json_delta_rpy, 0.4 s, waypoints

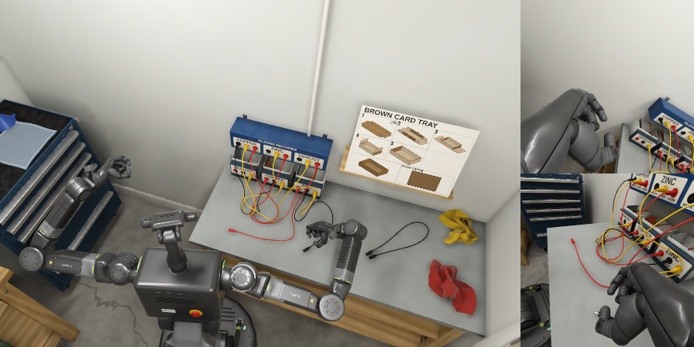R 273 -486 122, -29 42 -86, 82 58 1, 9, tips 17 30 107, 18 65 108, 6 44 74, -10 40 66, -21 39 60. L 425 258 372, 30 -85 -42, -94 -34 0, 10, tips 17 -29 106, 18 -65 108, 6 -43 74, -10 -40 66, -21 -39 60. Base. Camera -468 -335 1602, 59 5 -81, 7 -100 -1

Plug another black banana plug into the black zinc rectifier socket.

{"right": {"position": {"x": -1.7, "y": -5.1, "z": -78.9}, "rotation": {"roll": -0.8, "pitch": 0.0, "yaw": 1.5}, "index": {"index_x": -0.1, "index_y": -0.1, "index_z": 0.0}, "middle": {"middle_x": 0.0, "middle_y": 0.0, "middle_z": -0.1}, "ring": {"ring_x": 0.0, "ring_y": 0.1, "ring_z": -0.2}, "little": {"little_x": 0.3, "little_y": 0.0, "little_z": 0.0}}, "left": {"position": {"x": -0.1, "y": 0.1, "z": 0.5}, "thumb": {"thumb_x": 0.3, "thumb_y": 0.4, "thumb_z": -0.2}, "index": {"index_x": -0.4, "index_y": -0.1, "index_z": -0.1}, "middle": {"middle_x": -0.1, "middle_y": -0.2, "middle_z": 0.3}, "ring": {"ring_x": 0.0, "ring_y": -0.1, "ring_z": 0.0}, "little": {"little_x": 0.2, "little_y": 0.1, "little_z": 0.0}}, "base": {"forward": 0.1, "left": 0.0, "turn_left": 0.0}}
